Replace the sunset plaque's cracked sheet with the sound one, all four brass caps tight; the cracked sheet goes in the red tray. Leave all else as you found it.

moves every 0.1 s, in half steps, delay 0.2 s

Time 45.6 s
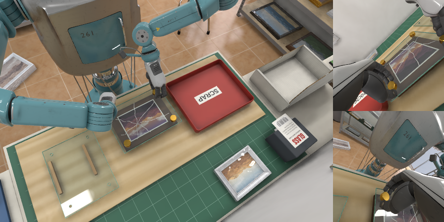C563 R462671336499600500517501599030t514524624i524568625m507569626e392603313 L502671361501600500463500593029t514475624i524432626m506431625e556592413

R500498500501596498500e440460509 L501500498500592500500e520478554
R502498501501588498500 L500500500501584503500
R502498501501568498500 L501498498501564503500
R502498501501544498500e501450510 L501498498499542502500i499500500e485466493
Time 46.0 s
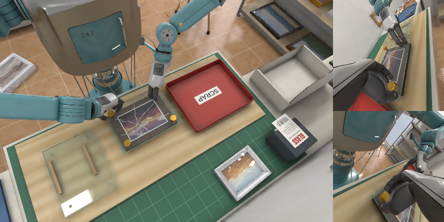C563 R462671337499600500578501562035t515522624i524571625m507572625e379594314 L502671362501600500531499595034t515478624i524429626m506429625e560586424

R500500500500530500500 L498500499500528500500e474452481
R501500498500526500500 L501502503502524501500e465448473
R500500500500524500500e510474507 L502500501500524500500e468458477
R500498500500522500500 L502498497498522499500e488486490
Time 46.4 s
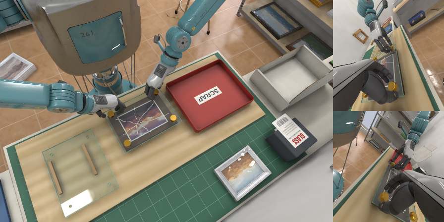C563 R462671337500600500594500535035t515522624i524571625m507572625e380585316 L502671362500600500558500581034t515478624i524429626m506429625e554576421

R499500502502522501500e499498502 L499500497500522500500
R502500501502524501500 L498500499500524500500
R501502503502534501500e472550489 L496502502500538500500
R500500500500552500500 L499500502500554500500
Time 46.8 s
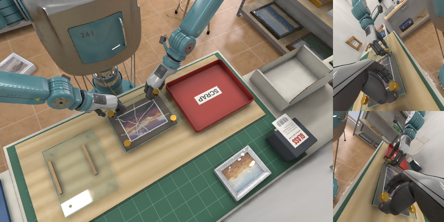C563 R462670337500600500598500519035t515522624i524571625m507572625e380583317 L502670361500600500571500571034t515478624i523429626m506429625e556579421

R499500497497566501500e476576489 L502500501500568500500e531614511
R500500496498578499500 L503500502500582500500
R501500498500590500500 L504502500500594500500
R500500500500600500500e571528489 L500500500500604500500e469532430
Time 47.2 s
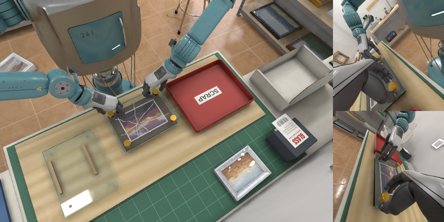C563 R462671337499600500598501480035t515522624i524571625m507572625e376598314 L502670361500600500593500537034t515478624i523429626m506429625e562599423

R500500500498604499500 L500500500500608500500
R500500500497606501500e613514499 L500500500500610500500e449510417
R499502502499606502500e619510508 L500502500500610500500
R499502502499608502500e617498518 L501500498499610497500
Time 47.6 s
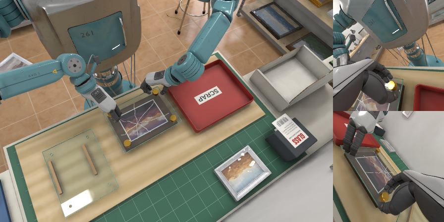C563 R462670337500600501561500421035t515522624i524571625m507572625e393603313 L503670361500600500593500464034t515478624i523429626m506429625e554605408

R499502502499606502500e609472527 L501502498499606497500e438488434
R500500500499574502500e575464524 L501500498499574497500
R500500500499532502500
L500500500500506500500
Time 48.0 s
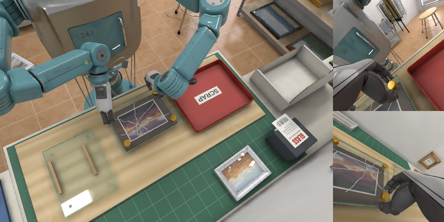C563 R462671337501600500491500400035t515522624i524571625m507572625e413600317 L502671361500600500543500410034t515478624i523429626m506429625e543604394

hold
hold
Rt500504500i500497500m499496500 Lt501496500i500505500m501504500
Rt500505500m499495500 Lt501495500m501505500
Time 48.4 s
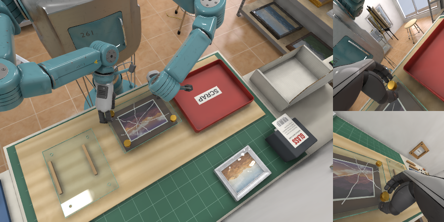C563 R462671337500600500484500401035t515522624i524571625m507572625e414599318 L502671361500600500537500407034t515478624i523429626m506429625e542604394

Ri500496500m500495500 Li500505500m500505500
Rt500504500i500496500m500495500 Lt500496500i500506500m500505500
Rt500504500m500495500 Lt500497500i500505500m500505500
Ri500496500m500495500 Lt500496500i500501500m500505500
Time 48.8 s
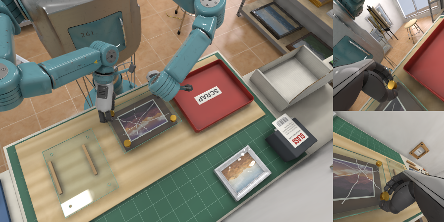C563 R462671337500600500484500401025t515527624i524567625m506566625e414599318 L502671361500600500537500407024t515473624i524435626m506434625e542604394

Rt500504500i500496500m500495500 Lt500496500m500500499
Rt500499500m500500499 Lt500499500i500504499m500502499
Rt500502499i499500500m500498499 Lt500493498i499508498m500505498
Rt500509497i499498499m500495498 Lt501487496i499511497m499509497
Rt501515495i499495498m500492497 Lt501485495m499510496
Rt501516496i499493498m499491497 Lt501485495i498510497m499510496
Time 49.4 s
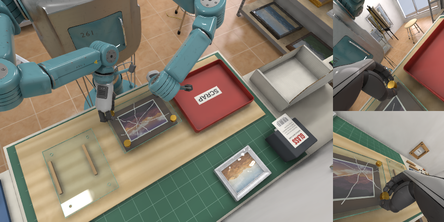C563 R462671337500600500484500401019t515530624i524564625m506563625e414599318 L502671361500600500537500407018t515470624i524438626m506437625e542604394

R500500500500492500500t501515496 L500500500500490500500i498510497
R500498500500466500500 L500498500500466500500
R498498499500438500500 L500498500500438500500t502485496e533498531
R498498499500414500500e430470483 L500498500500412500500
R497498498500398500500 L500498500500396500500
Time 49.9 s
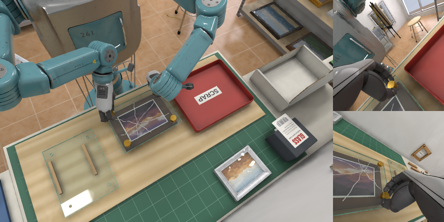C563 R462671337500600500501500400017t516531624i524564625m506562625e410597316 L502671361500600500552500414017t515469624i524438626m506438625e546604398

R498498499500394500500e392472490 L500498500500392500500e557490577
R498498499500394500500 L498498499500392500500
R498498499500396500500e401474505 L498498499500392500500e543478578
R498498499503400499500 L498498499499396502500
